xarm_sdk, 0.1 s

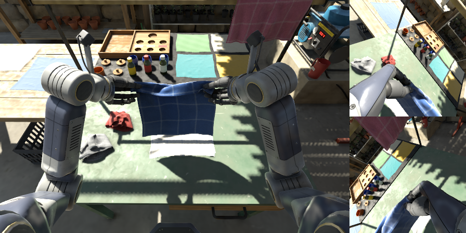R 521 -104 1119, 46 74 -49, 50 -67 -54, 0, tips 15 46 124, 22 52 126, 2 46 125, -13 47 121, -28 49 109. L 522 122 1118, 45 -75 -49, -51 -67 54, 0, tips 16 -42 125, 22 -52 126, 7 -50 127, -13 -47 121, -28 -49 109. Base. Head 0 52. Camera 109 0 1494, 61 0 -79, 0 -100 0
right.set_servo_cartesian([521.5, -103.8, 1118.9, -132.1, -43.0, -0.5])
right.set_gripper_position(0)
right.move_thumb(15.2, 45.5, 123.6)
right.move_index(22.4, 52.0, 126.2)
right.move_middle(2.4, 46.3, 125.3)
right.move_ring(-12.9, 47.1, 121.4)
right.move_little(-27.9, 48.9, 109.1)
left.set_servo_cartesian([521.8, 121.6, 1118.5, 132.1, -42.8, -0.4])
left.set_gripper_position(0)
left.move_thumb(15.8, -42.5, 125.2)
left.move_index(22.0, -51.6, 126.1)
left.move_middle(7.4, -49.8, 126.6)
left.move_ring(-12.7, -46.9, 121.4)
left.move_little(-27.9, -49.3, 108.8)
base.move(0.0, 0.0, 0.0)
head.move(0.0, 52.0)

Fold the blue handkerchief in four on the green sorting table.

right.set_servo_cartesian([495.9, -101.2, 1115.5, -132.1, -41.3, -0.2])
right.move_thumb(19.8, 77.1, 105.9)
right.move_index(18.3, 28.6, 114.8)
right.move_middle(4.7, 37.5, 119.9)
right.move_little(-27.9, 48.8, 109.1)
left.set_servo_cartesian([496.2, 123.9, 1114.6, 132.0, -41.4, -0.3])
left.set_gripper_position(2)
left.move_thumb(20.1, -80.4, 105.1)
left.move_index(18.9, -28.4, 115.0)
left.move_middle(4.8, -37.1, 118.9)
left.move_ring(-12.7, -46.8, 121.4)
left.move_little(-27.8, -49.9, 109.2)
